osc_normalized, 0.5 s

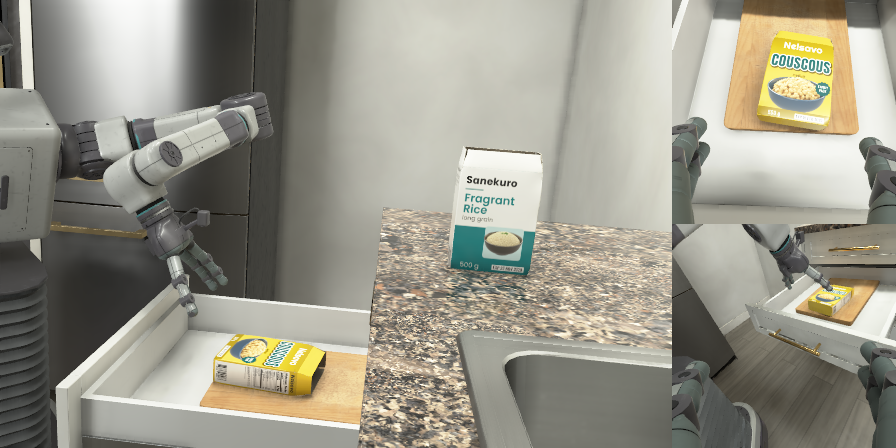R 488 -88 252, 1 92 -40, 99 -7 -15, 126, tips 0 -75 146, 12 74 147, -12 74 147. L 586 303 156, 40 39 -83, 71 -71 1, 126, tips 0 75 145, 12 -74 147, -12 -74 146. Camera 1521 -203 546, -74 63 -23, 64 77 7

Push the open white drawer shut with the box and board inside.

[0.002, -0.002, -0.001, 0.000, 0.000, 0.000, -1.00, 0.000, 0.000, 0.000, 0.000, 0.000, 0.000, 0.000, 0.000, 0.000, -0.584, -0.442, -0.011, 0.088, -0.102, 0.003, -1.00, 0.000, 0.000, 0.000, 0.000, 0.000, 0.000, 0.000, 0.000, 0.000]
